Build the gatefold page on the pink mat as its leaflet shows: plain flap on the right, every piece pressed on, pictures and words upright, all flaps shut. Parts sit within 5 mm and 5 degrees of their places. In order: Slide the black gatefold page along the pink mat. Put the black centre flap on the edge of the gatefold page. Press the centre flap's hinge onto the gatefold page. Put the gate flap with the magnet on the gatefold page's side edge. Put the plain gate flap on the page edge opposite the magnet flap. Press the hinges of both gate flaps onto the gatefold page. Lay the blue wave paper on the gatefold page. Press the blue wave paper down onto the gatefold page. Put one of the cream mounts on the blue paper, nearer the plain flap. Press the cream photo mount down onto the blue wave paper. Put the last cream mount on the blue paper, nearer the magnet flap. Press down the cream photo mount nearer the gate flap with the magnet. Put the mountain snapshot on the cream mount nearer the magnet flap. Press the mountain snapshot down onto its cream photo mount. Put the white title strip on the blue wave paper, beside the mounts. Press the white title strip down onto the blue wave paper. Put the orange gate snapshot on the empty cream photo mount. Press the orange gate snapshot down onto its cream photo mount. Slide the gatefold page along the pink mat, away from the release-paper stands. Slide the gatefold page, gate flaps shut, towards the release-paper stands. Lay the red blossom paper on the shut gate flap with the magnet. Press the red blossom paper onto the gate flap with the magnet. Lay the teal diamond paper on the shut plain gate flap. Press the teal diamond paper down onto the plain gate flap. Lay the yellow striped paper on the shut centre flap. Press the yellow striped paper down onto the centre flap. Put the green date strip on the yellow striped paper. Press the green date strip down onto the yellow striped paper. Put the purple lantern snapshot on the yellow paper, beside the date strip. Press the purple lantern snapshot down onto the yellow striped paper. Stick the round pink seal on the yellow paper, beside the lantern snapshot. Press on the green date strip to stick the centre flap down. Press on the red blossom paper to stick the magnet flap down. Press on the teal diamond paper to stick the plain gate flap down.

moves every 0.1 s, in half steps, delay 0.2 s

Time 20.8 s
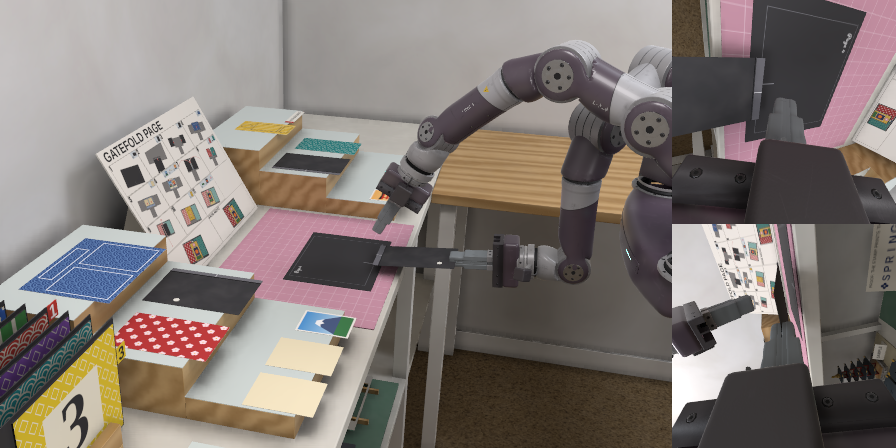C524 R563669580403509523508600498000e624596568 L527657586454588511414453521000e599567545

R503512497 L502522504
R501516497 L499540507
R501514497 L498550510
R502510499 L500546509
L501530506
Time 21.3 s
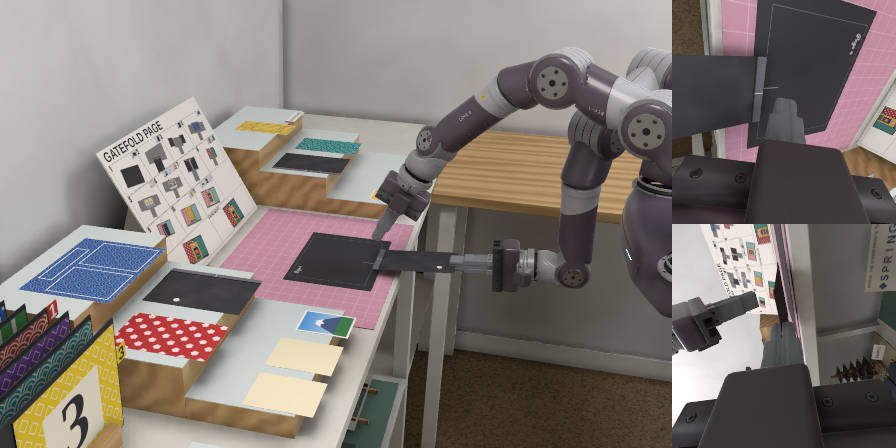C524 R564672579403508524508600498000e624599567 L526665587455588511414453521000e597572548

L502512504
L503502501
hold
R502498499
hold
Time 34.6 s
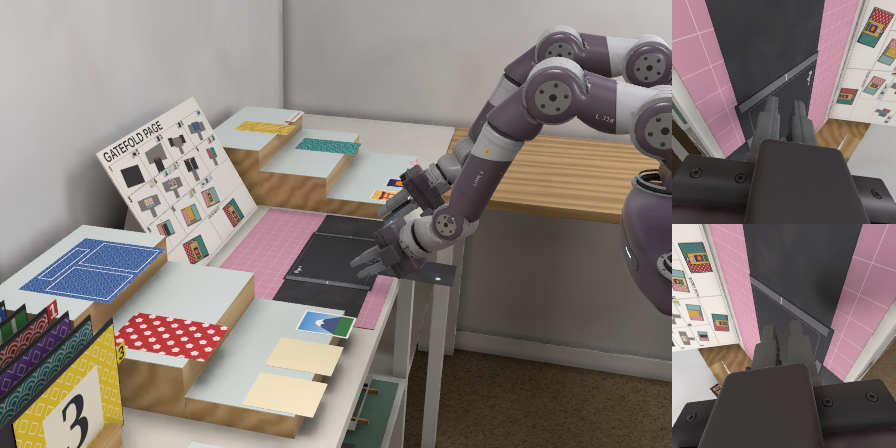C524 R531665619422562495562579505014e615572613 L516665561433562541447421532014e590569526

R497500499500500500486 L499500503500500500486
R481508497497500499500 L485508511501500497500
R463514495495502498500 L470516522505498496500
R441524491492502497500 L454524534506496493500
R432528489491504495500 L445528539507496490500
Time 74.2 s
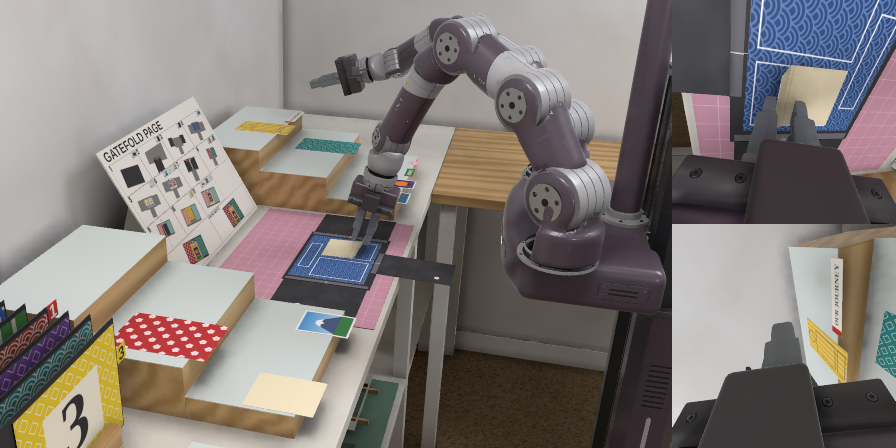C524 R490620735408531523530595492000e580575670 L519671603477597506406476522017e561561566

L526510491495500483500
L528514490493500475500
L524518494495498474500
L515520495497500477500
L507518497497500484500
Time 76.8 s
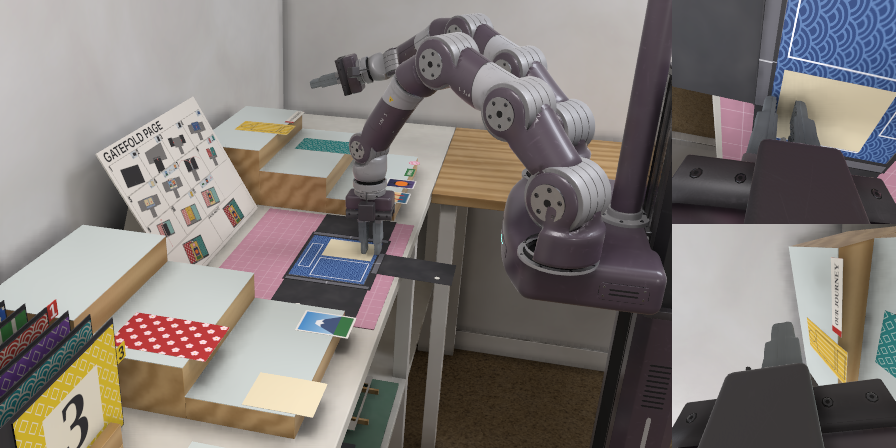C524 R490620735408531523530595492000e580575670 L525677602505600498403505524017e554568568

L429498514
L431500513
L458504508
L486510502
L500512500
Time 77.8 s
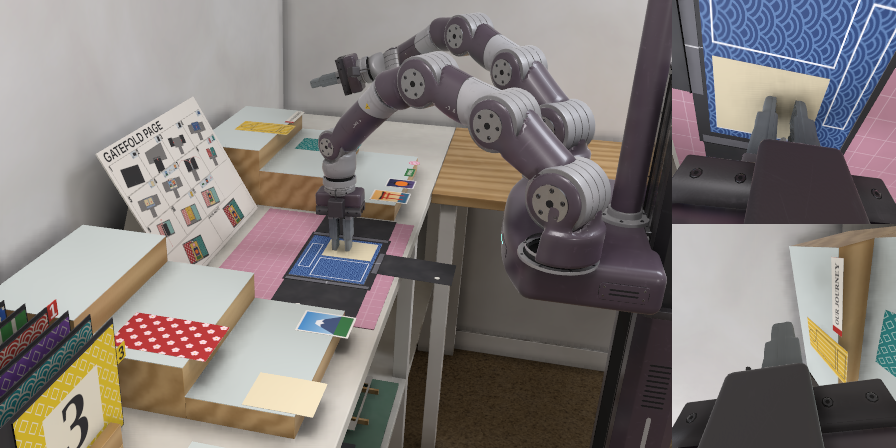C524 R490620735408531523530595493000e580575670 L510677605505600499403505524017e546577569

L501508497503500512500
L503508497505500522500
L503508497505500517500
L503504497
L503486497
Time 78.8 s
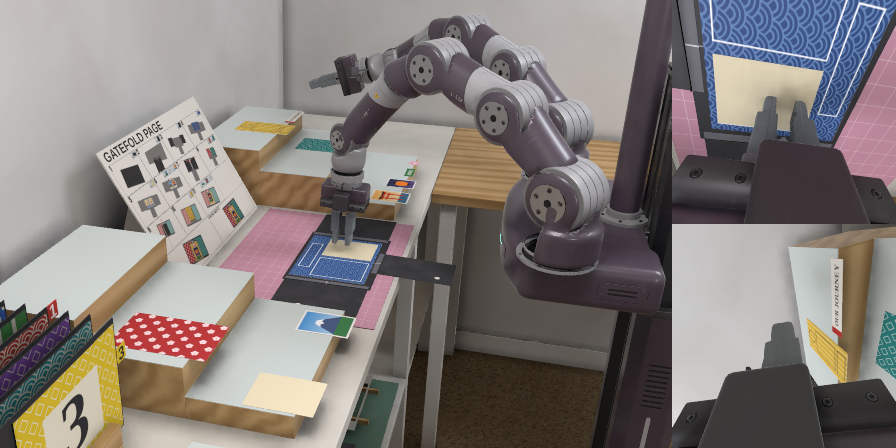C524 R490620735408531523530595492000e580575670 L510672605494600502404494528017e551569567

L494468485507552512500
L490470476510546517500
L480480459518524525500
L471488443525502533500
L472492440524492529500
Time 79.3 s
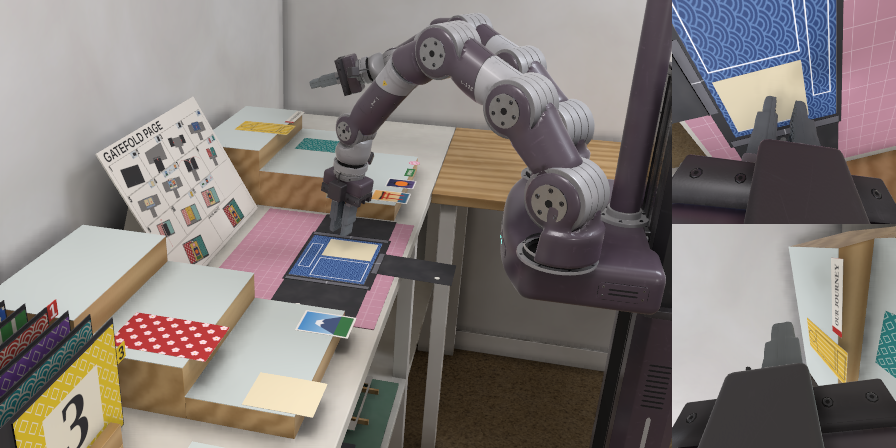C524 R490620735408531523530595493000e580575670 L508665601485598512425481563017e554559559

L483492457519490522500
L483492462513488519500
L480492461510488517500
L481492456510488517500
L473484433516484526500
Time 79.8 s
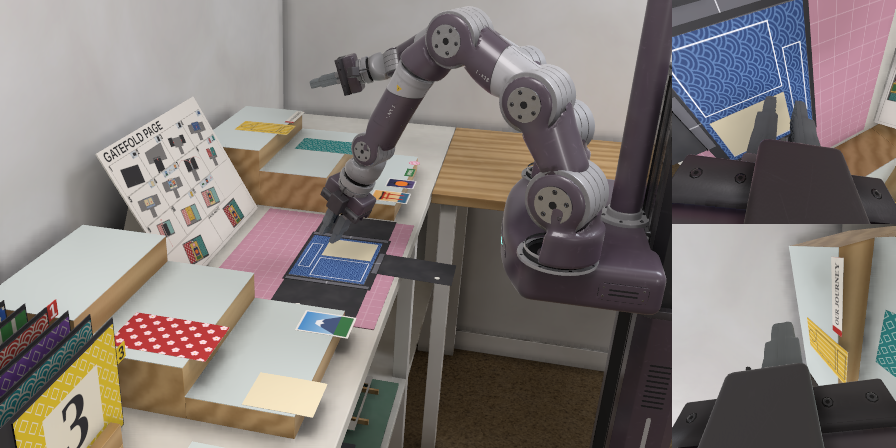C524 R490620735408531523530595492000e580575670 L502663589463589527428454552017e556555550

L463472401521476537500
L461464382523470542500
L461462373519466544500
L466462369515466539500
L473460365512466536500
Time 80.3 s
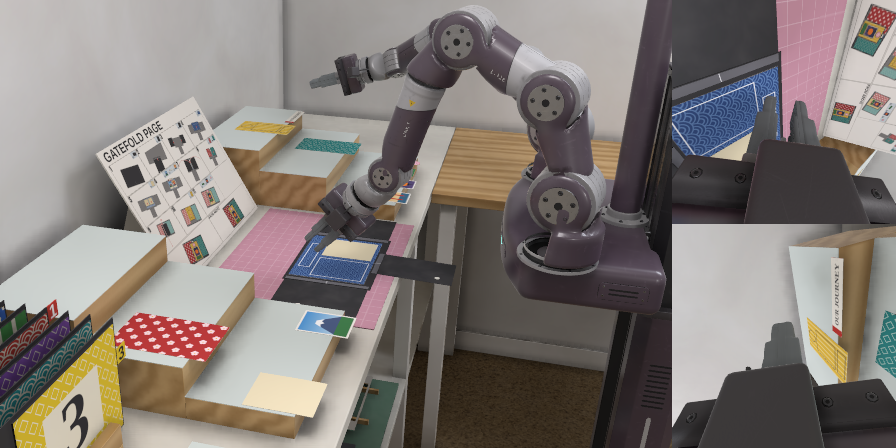C524 R490620735408531523530595493000e580575670 L494657567434569531438427529017e556554537

L489466365509472531500
L507476368506482524500
L521484368503490516500
L530488369500496511500
L534492369501500508500
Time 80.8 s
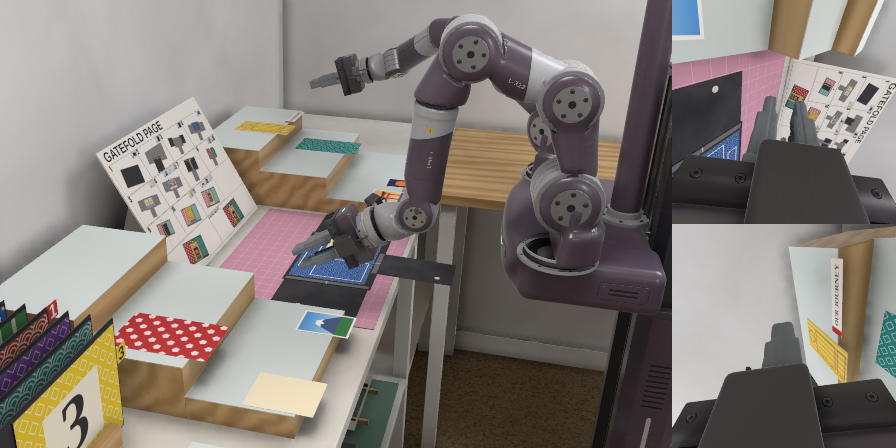C524 R490620735408531523530595493000e580575670 L491649534413546519455411510017e556555519

L535492371501502508500
L537494370501502508500
L536494368501502508500
L536494368501500508500
L536494368502500505500
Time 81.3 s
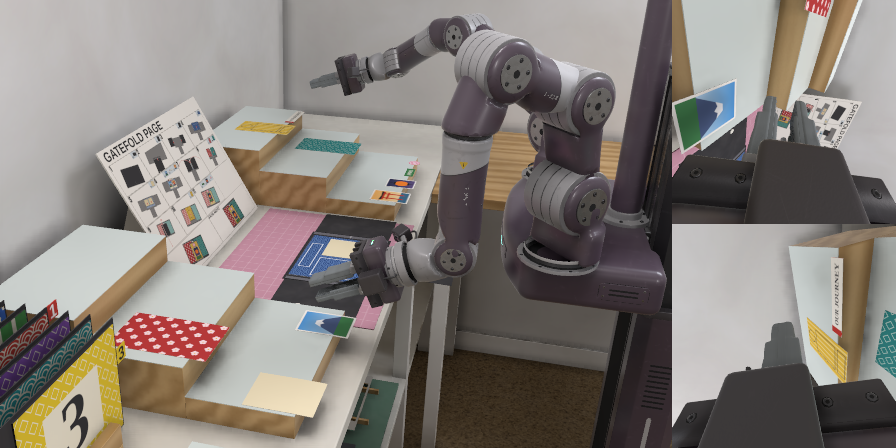C524 R490620735408531523530595493000e580575670 L500646501410539521462408509017e563557492

L535492371502502505500
L535492371501502506500
L530494390501500506500
L522498420500500504500
L513498455
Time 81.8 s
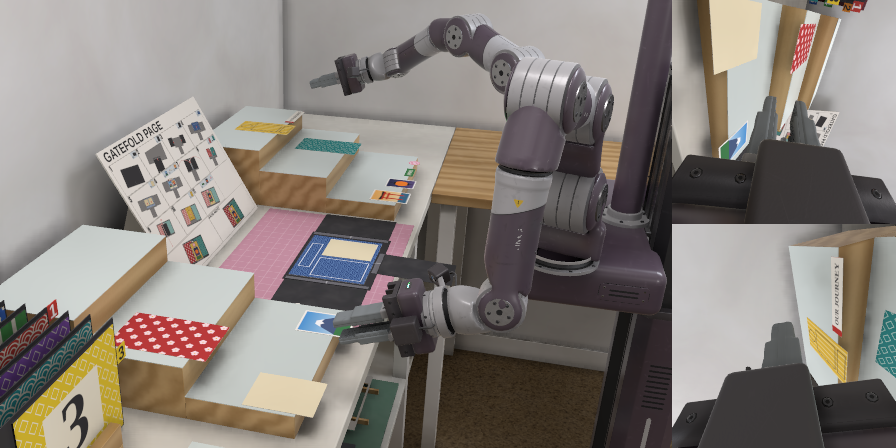C524 R490620735408531523530595493000e580575670 L510644468408532524469405508017e574561472

hold
L503500497
hold
hold
hold
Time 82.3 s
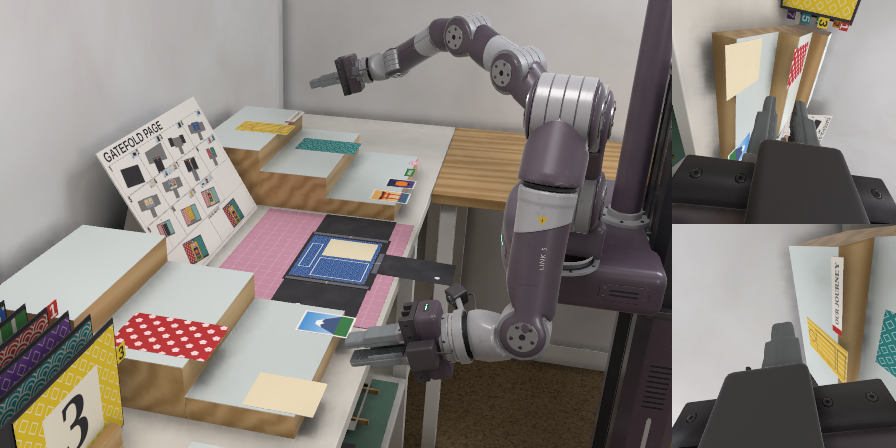C524 R490620735408531523530595493000e580575670 L512644460408531524470405508017e576562469

L498516501500500500515
L491540504501500502500
L484570507502498504500
L476588510502498504500
L469582514500498504500
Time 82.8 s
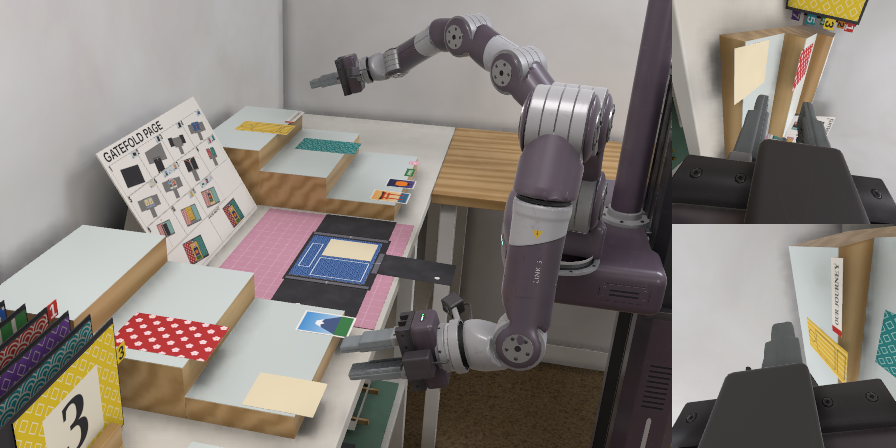C524 R490620735408531523530595493000e580575670 L510652461407530524471404507032e572570465

L463562514
L464534514
L467512510500500500500
L476500506
L488498503
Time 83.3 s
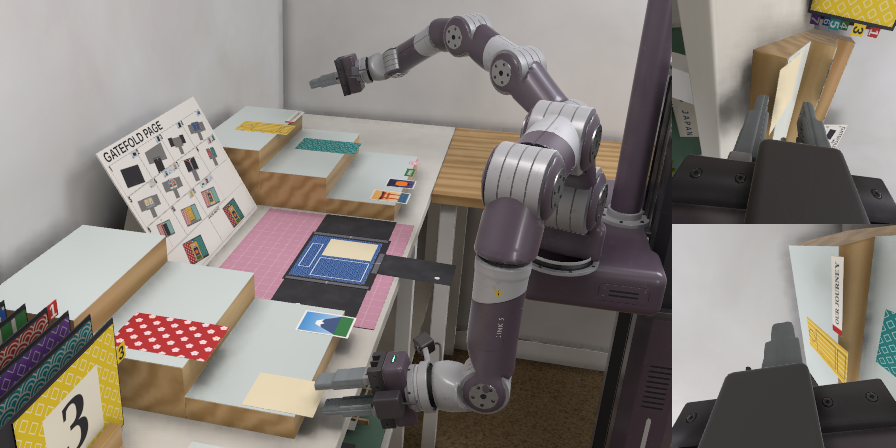C524 R490620735408531523530595493000e580575670 L500666464407527524473404507032e563583463

hold
L500498500
hold
hold
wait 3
L503498501
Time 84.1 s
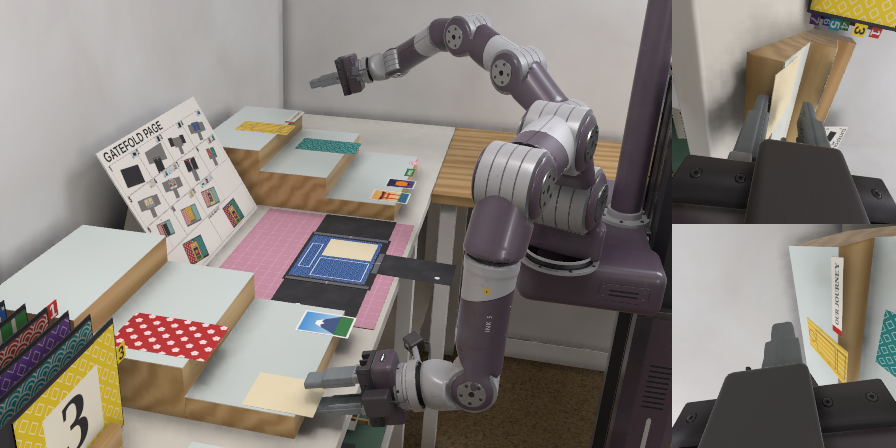C524 R490620735408531523530595493000e580575670 L498666465407528523473404507032e561583464

hold
hold
hold
L502500499500500500468
hold
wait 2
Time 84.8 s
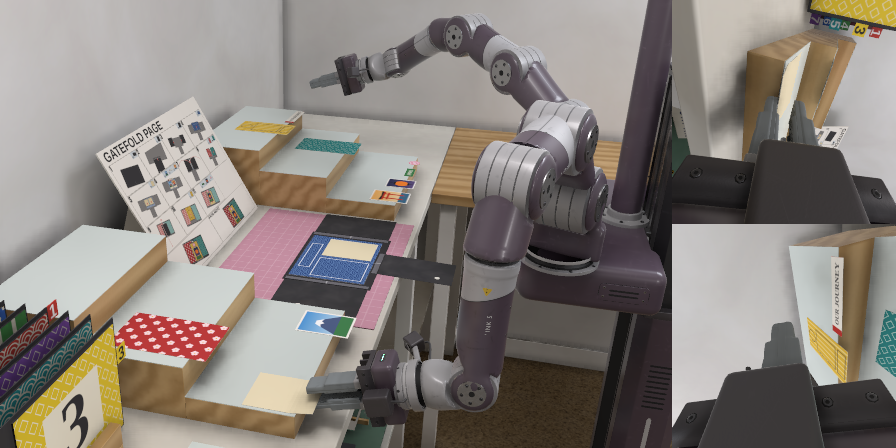C524 R490620735408531523530595493000e580575670 L499666465407528523473404507000e561583464

L500494500
L498488501
L495478502
L489466505
L489452505
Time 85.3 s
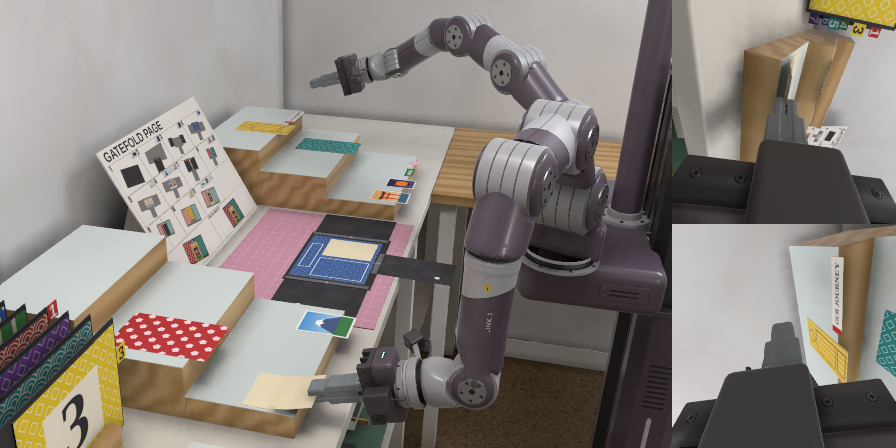C524 R490620735408531523530595493000e580575670 L498664465407528523473404507000e561581465

L493438505
L504432514
L521434528500500500500
L525450557500500496500
L509470590499498492500
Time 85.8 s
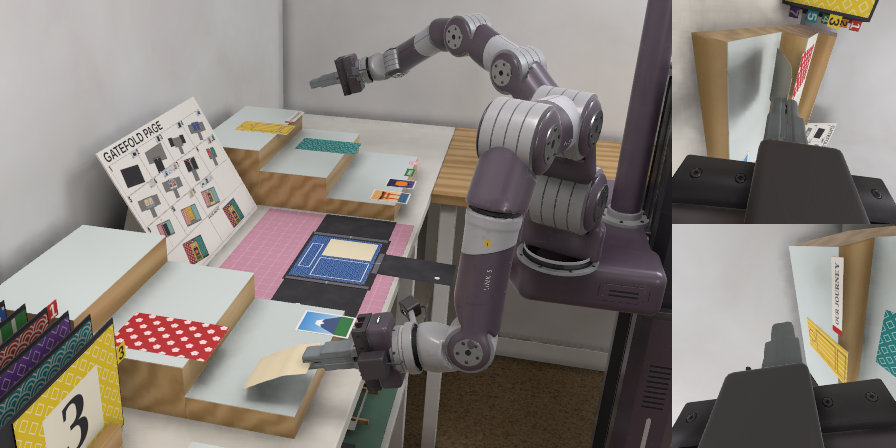C524 R490620735408531523530595493000e580575670 L498649469407528523473404507000e564567472

L492482615498498490500
L484490627497500488500
L483490630497500488500
L485490629497500488500
L483490630497500488500
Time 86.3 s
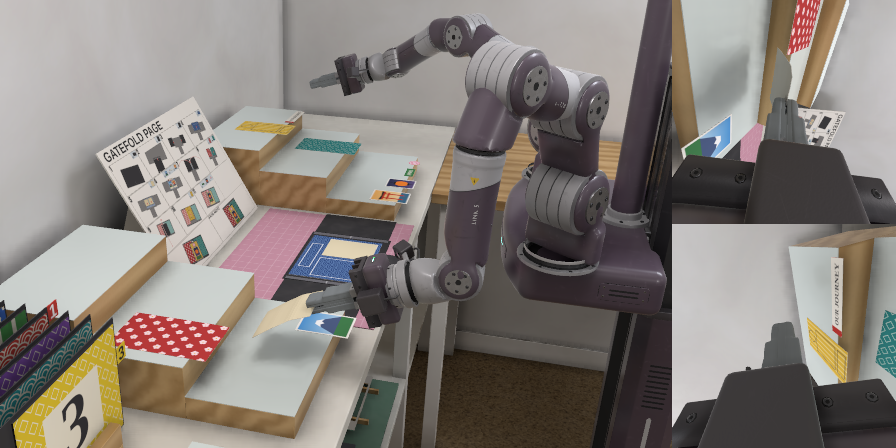C524 R490620735408531523530595493000e580575670 L496644497409537520464407508000e561555494

L484492627499498487500
L483492630499500487500
L484492627499500487500
L491498629496506482500
L502508633493516475500
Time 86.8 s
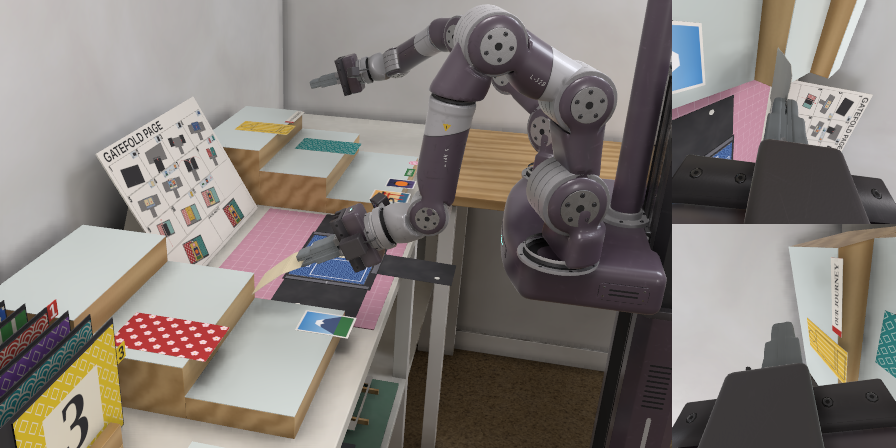C524 R490620735408531523530595492000e580575670 L490642531414548517453412510000e561549520

L513518630491526465500
L524524625488530457500
L531522611484530454500
L531516585485526461500
L528510569485522465500
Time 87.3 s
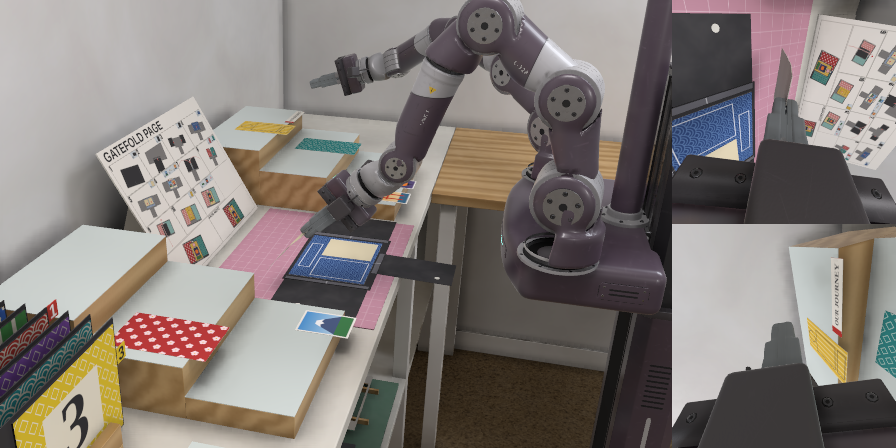C524 R490620735408531523530595492000e580575670 L494647564437574525432433529000e564545535

L530506563485520465500
Re498504501 L536500567478520460500e480500544
L535496565475514459500
L523498547481498467500
L508504523488480479500
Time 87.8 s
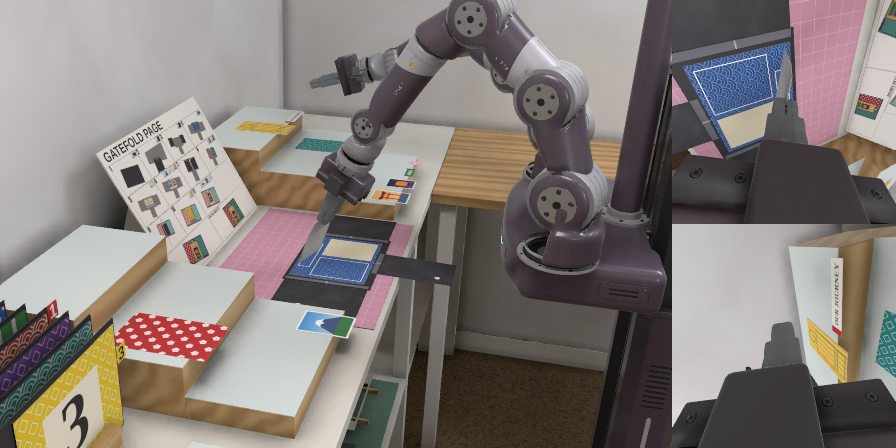C524 R490620735408531523530595493000e580575670 L502648582470594518421465550000e560545544

L493508503495464489500
L486508493498456496500
L487508490500464500500
L493506494501478502500
L497502497501490502500
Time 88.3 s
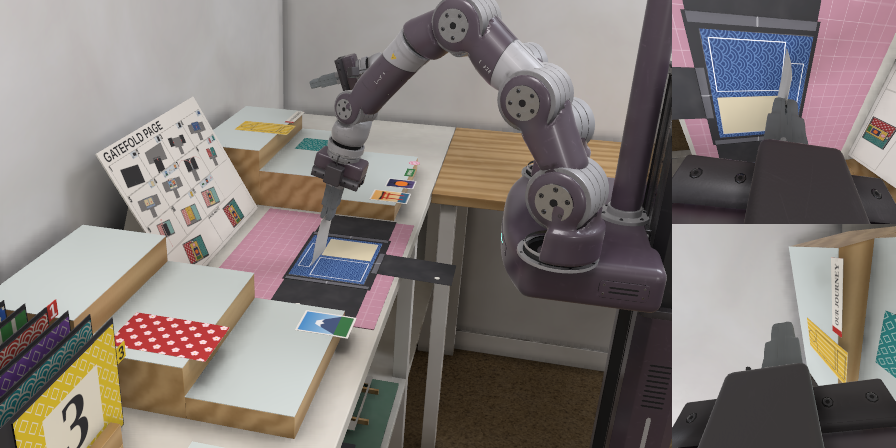C524 R490620735408531523530595493000e580575669 L501650585477597507407476527000e557549549

hold
hold
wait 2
L502498495
hold
hold
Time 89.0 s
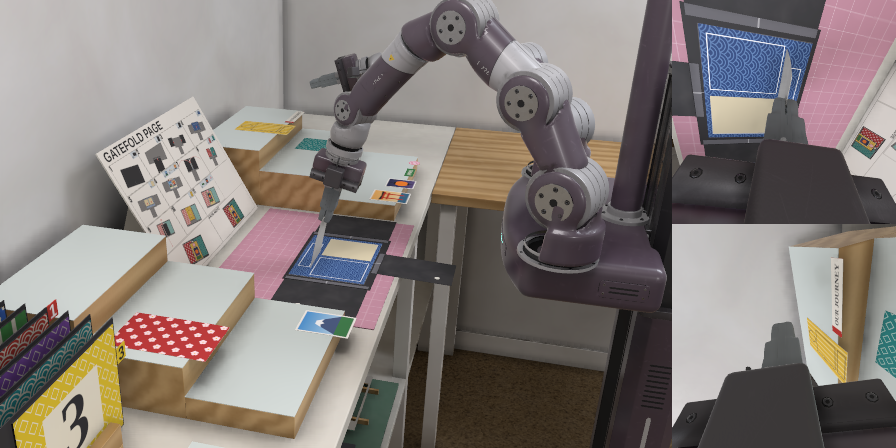C524 R490620735408531523530595492000e580575670 L500651584476597506406476522000e557550550

hold
L505512496
L510528493
L528534490
L545532487
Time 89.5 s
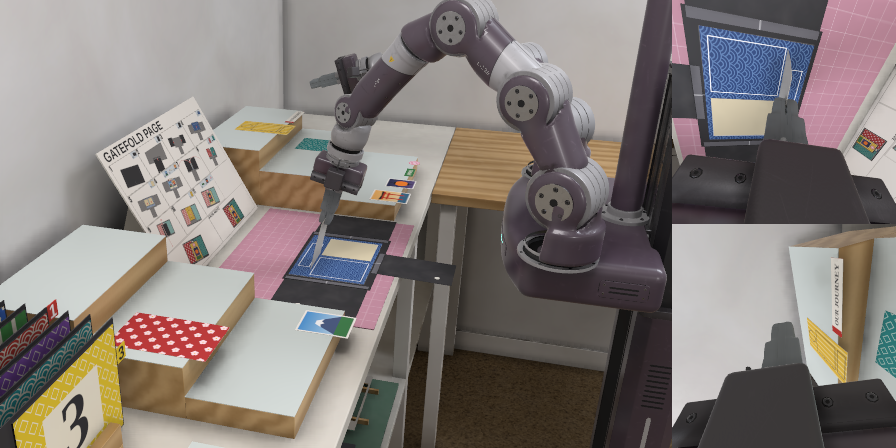C524 R490620735408531523530595492000e580575670 L501654584476597506406476522000e556550550

L546532486
L540532487
L528528490
L519524494
L511514495
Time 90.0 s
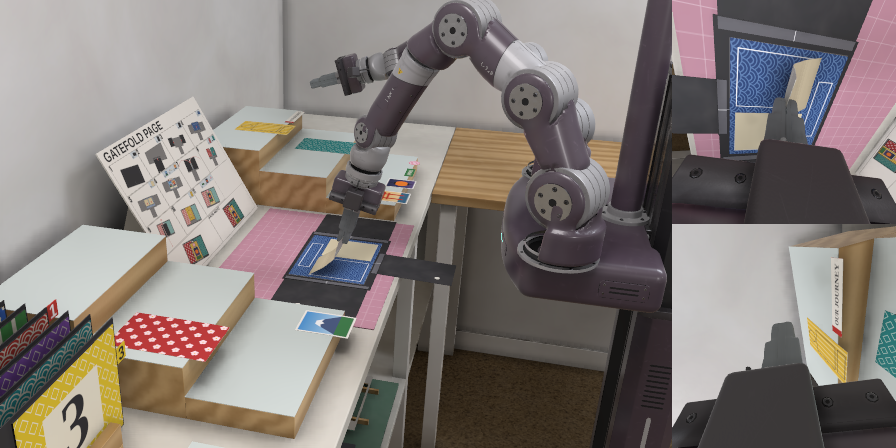C524 R490620735408531523530595492000e580575670 L511662581476597506406475522000e558551551

hold
hold
hold
L502502499
L504506500
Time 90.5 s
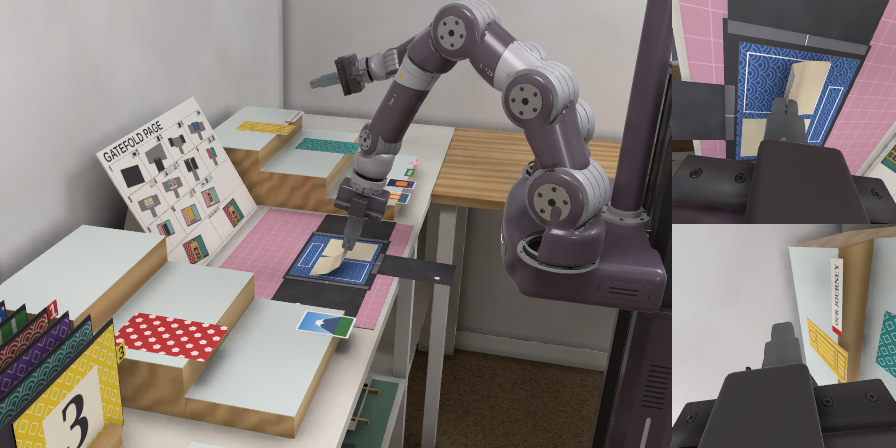C524 R490620735408531523530595493000e580575670 L512664581476597506406476522000e558552552

L506512499
L507518497
L509518496
L507516495498500501500
L505514496
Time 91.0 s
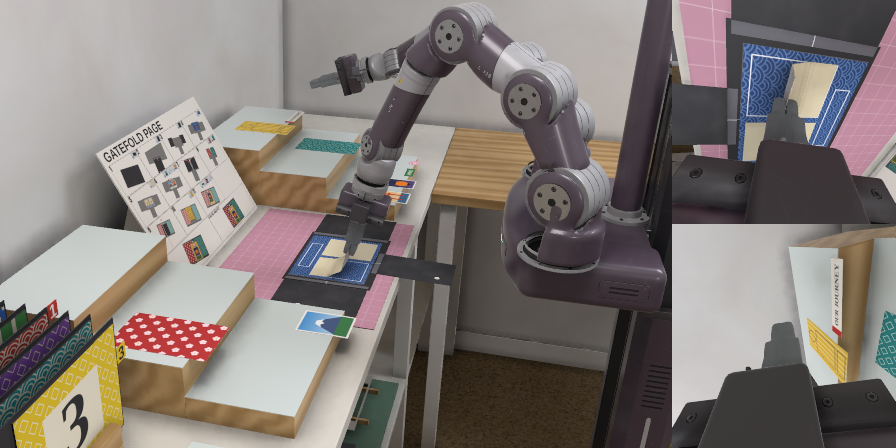C524 R490620735408531523530595492000e580575670 L514668581477597506406476522000e557554553

L503512497
hold
hold
hold
L502498499500500500517
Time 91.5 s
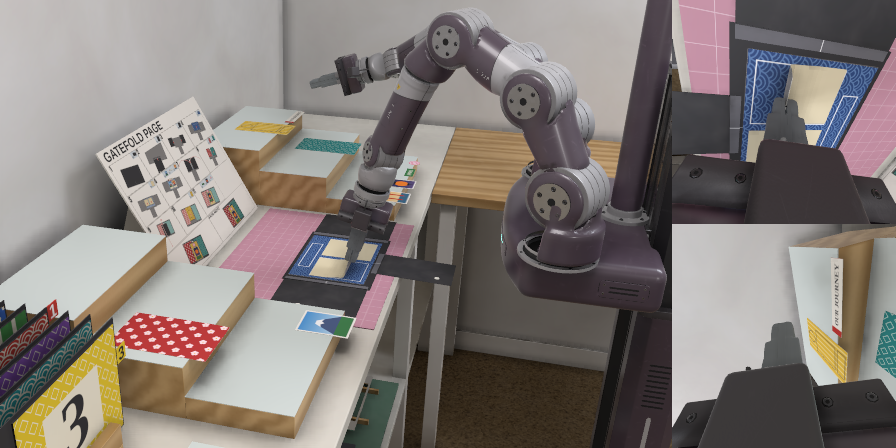C524 R490620735408531523530595492000e580575670 L514671581476597505406476523000e556556554

hold
hold
hold
L508502494500500496500
L521508493498500486500
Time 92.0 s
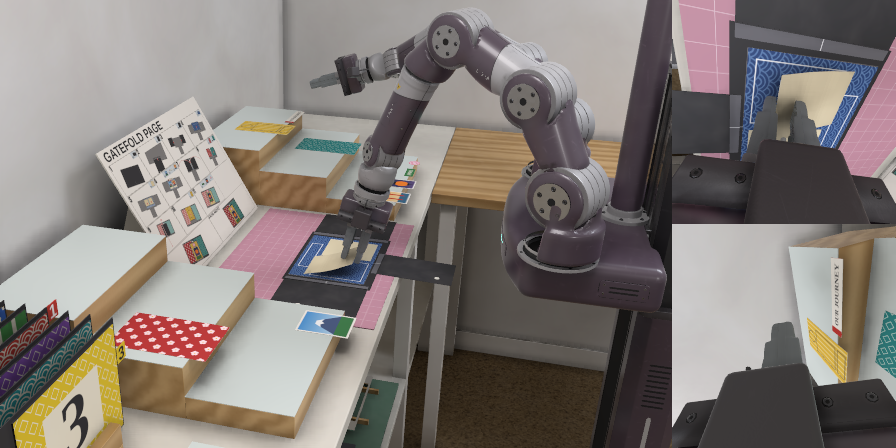C524 R490620735408531523530595492000e580575670 L514671581476597505406476523017e556556554

L529516492495500478500
L525518493495500474500
L517520495495500474500
L511520495496500480500
L505518498499500487500
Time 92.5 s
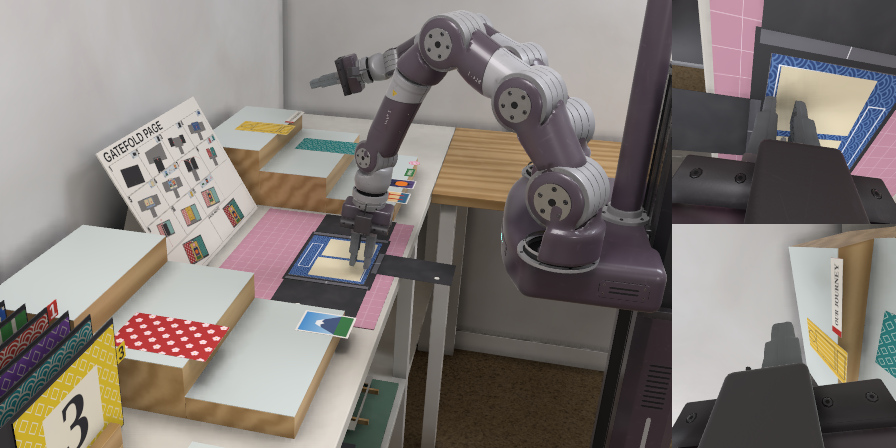C524 R490620735408531523530595492000e580575670 L519675580494600501403494523017e552559556

L504512498
L504506498
hold
L501502497
hold
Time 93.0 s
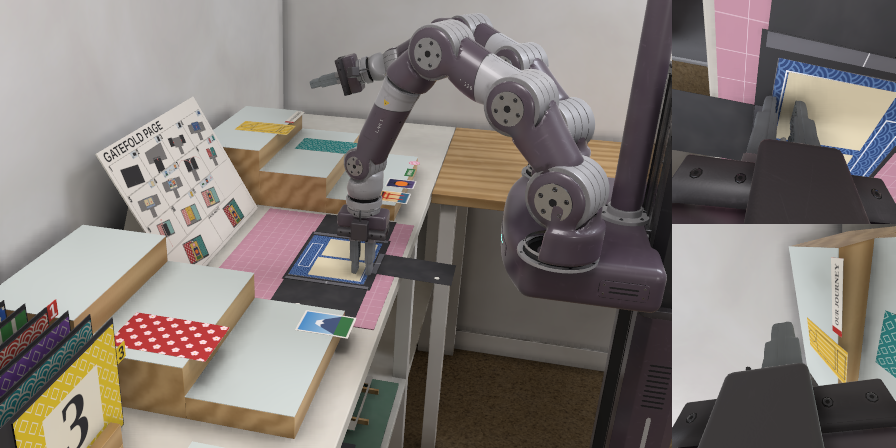C524 R490620735408531523530595493000e580575670 L520678580500600500403500523017e550561557

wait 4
L501504497498500495500
L501506497497500488500
L503508497498500490500
hold
hold
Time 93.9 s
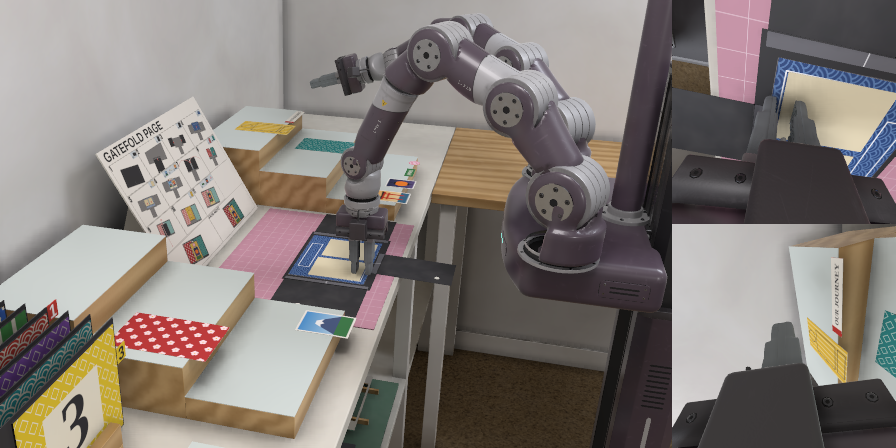C524 R490620735408531523530595493000e580575670 L520677580505600499403505523017e548563557

L503506497
L503496497
L497486499
L470484507
L440490513
L424498516
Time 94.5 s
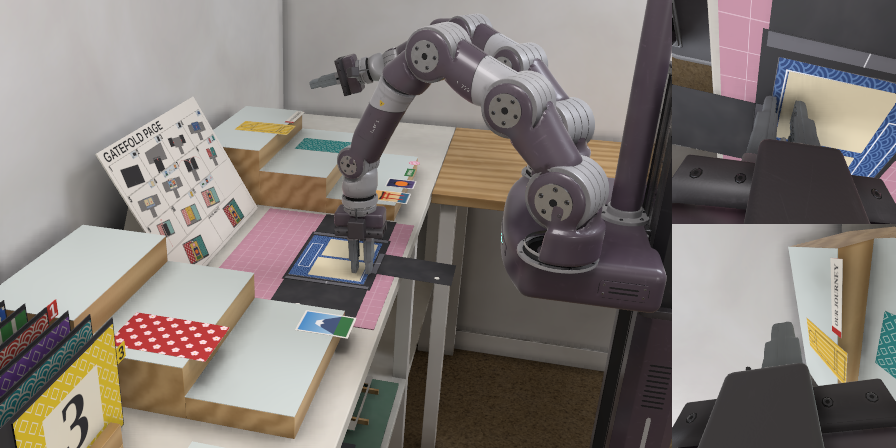C524 R490620735408531523530595492000e580575670 L519676580506600499403506523017e548562556

L427500517
L455504511
L486510502
L501512497
L503512497
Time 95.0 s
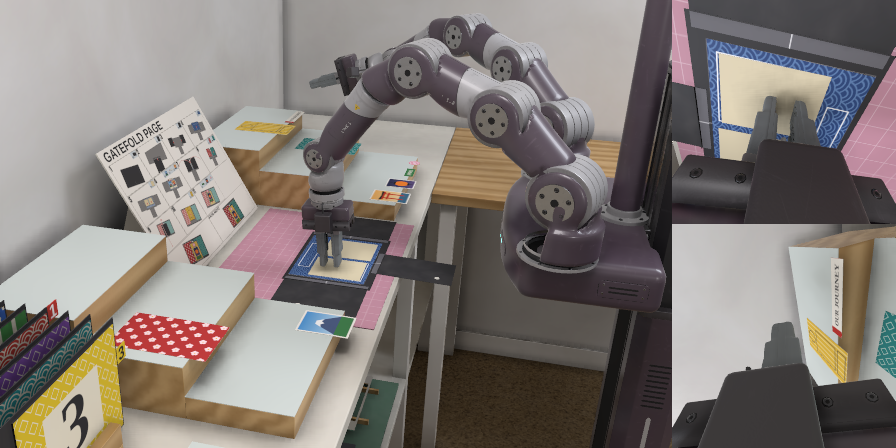C524 R490620735408531523530595492000e580575669 L503676584506600498403506523017e541570557

L501510497
hold
hold
L501508497500500500500
L501508497503498512500
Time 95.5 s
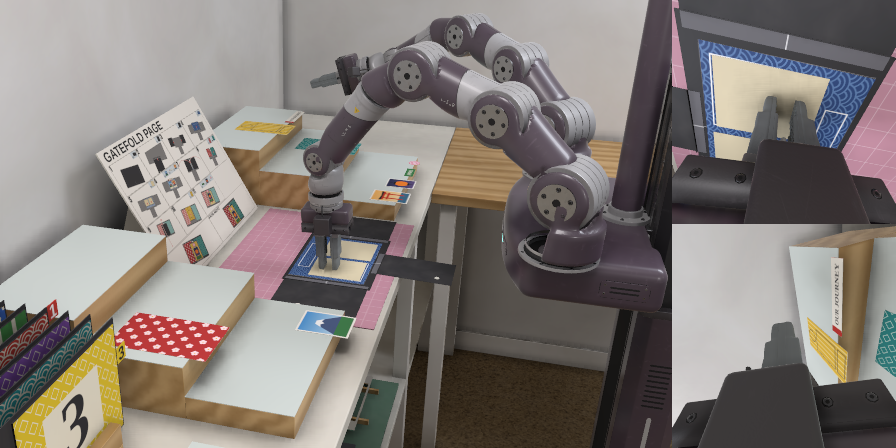C524 R490620735408531523530595492000e580575670 L503677584505600499403505523017e541571558

L501508497505498522500
L503508497503500516500
L503504497
L503488497
L503468497500502500500
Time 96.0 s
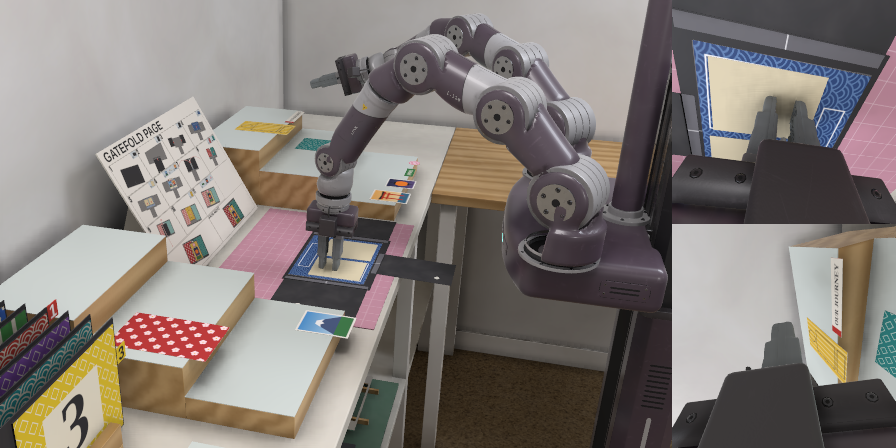C524 R490620735408531523530595493000e580575670 L503677584494600501403494522017e543567557

L502460495502510504500
L500464491502520505500
L495464483504534509500
L488458477507542516500
L482466469512532527500
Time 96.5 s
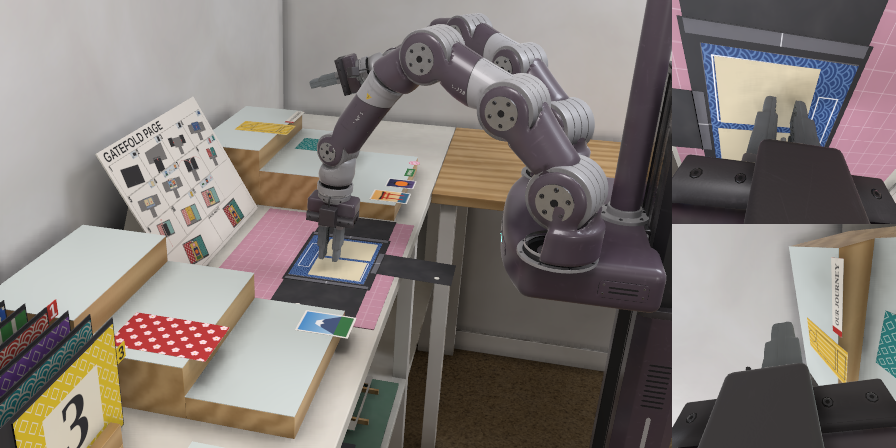C524 R490620735408531523530595493000e580575669 L503670583492600503406492532017e547561554

L475480463518514536500
L475488463517500534500
L479490468518494531500
L480490465517490529500e510496474
Re500504500 L476486451517486534500e516502467
